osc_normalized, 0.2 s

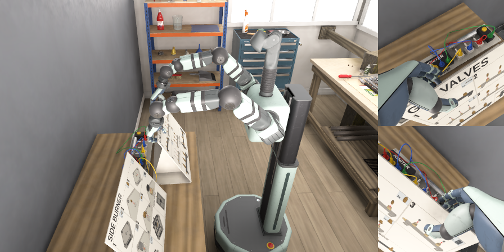R 592 -77 1105, -31 19 -93, 95 7 -30, 49, tips 13 12 104, 18 81 106, 4 67 106, -11 67 102. L 574 165 1103, -43 -44 -79, -86 -5 50, 50, tips 12 -12 105, 17 -83 106, 3 -67 106, -10 -67 102. Base. Camera 429 1213 1839, 1 -84 -55, -100 0 -1

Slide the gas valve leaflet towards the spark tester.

[0.046, -0.028, 0.138, 0.000, 0.000, 0.000, -0.36, 0.000, 0.000, 0.000, 0.000, -0.010, 0.002, 0.000, 0.000, 0.000, 0.000, 0.000, 0.000, 0.063, 0.064, 0.118, 0.000, 0.000, 0.000, -0.38, 0.000, 0.000, 0.000, 0.000, 0.011, 0.001, 0.000, 0.000, 0.000, 0.000, 0.000, 0.000, 0.000, 0.000, 0.000]
